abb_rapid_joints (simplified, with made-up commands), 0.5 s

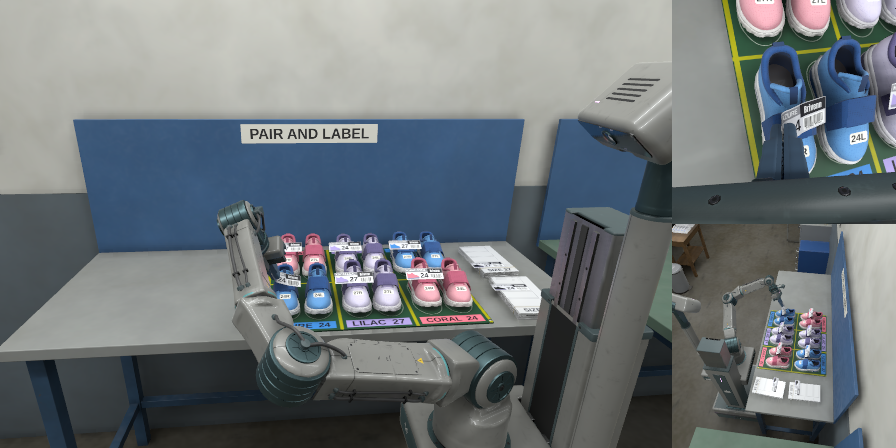R joints -21 76 -112 92 51 85 15, 461 -317 106, -28 -49 -82, -96 14 25, 0. Torso joints 296. Base. Camera 402 646 585, -9 -94 -34, -100 9 1
MoveAbsJ [-21.0,75.8,-112.4,91.7,50.9,84.9,14.6], v10, fine, tool0;
g_MoveTo 0.0;
Set_torso [296.4];
Set_base [0.0,0.0,0.0];

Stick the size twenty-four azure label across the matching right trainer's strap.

MoveAbsJ [-26.8,69.3,-110.5,106.6,66.1,70.8,1.8], v150, fine, tool0;
g_MoveTo 21.0;
Set_base [0.1,0.0,0.0];
